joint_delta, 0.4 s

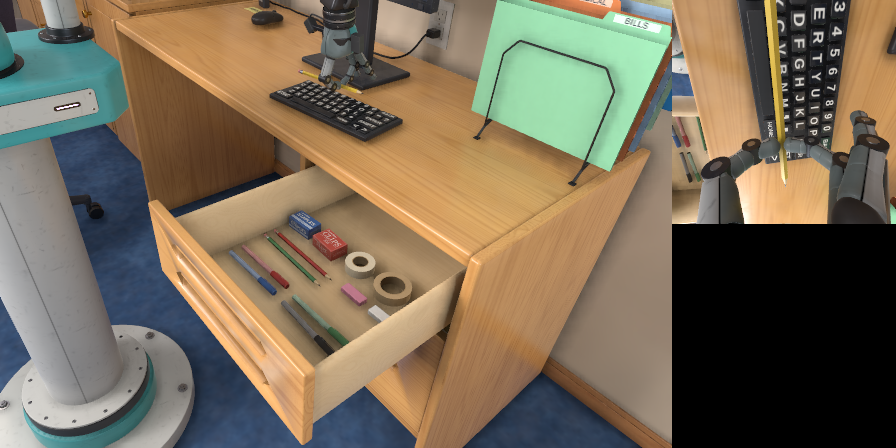R joints -70 60 77 -3 37 -25, 213 583 243, -1 12 -99, -13 98 12, 3, tips 0 -11 107, 19 70 119, 0 6 109, -19 76 117. Camera 916 -52 621, -59 54 -61, 64 76 6

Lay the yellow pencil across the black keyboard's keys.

R475551422495521528497t500503499i500499500m500495497r500501499
